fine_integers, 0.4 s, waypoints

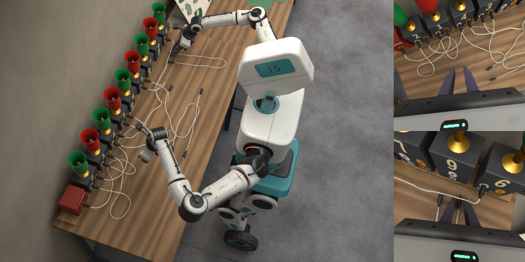R 607 -451 17, 46 8 -89, 18 -98 0, 26. L 486 249 178, 27 -6 -96, -24 -97 0, 27. Base. Camera 103 968 1804, 12 -48 -87, -96 -29 3
60654,-45104,1674,-29977,-2719,-7379,2648,48569,24890,17835,30570,-3765,4306,2654,0,0,0

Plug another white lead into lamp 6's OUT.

60662,-45121,1680,-29979,-2729,-7389,46,48576,24892,17829,30569,-3763,4304,2654,5,0,2
